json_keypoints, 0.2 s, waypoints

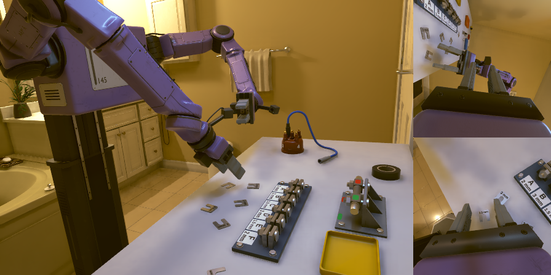R 507 -18 42, 24 57 -79, 92 -40 0, 52. L 505 74 173, 26 -97 0, 0 0 100, 30. Camera 827 -672 328, -49 83 -26, 87 49 -9
{"right": {"points": [477.3, -86.0, 136.2, 473.4, -3.8, 41.7, 539.6, -32.3, 41.6]}, "left": {"points": [474.3, 190.0, 173.1, 505.3, 74.1, 198.1, 505.2, 74.1, 148.2]}}

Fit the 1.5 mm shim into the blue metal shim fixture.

{"right": {"points": [476.4, -84.1, 129.6, 479.8, -6.2, 34.1, 532.0, -29.3, 34.2]}, "left": {"points": [474.4, 190.4, 173.7, 505.3, 74.2, 197.9, 505.7, 74.7, 148.0]}}
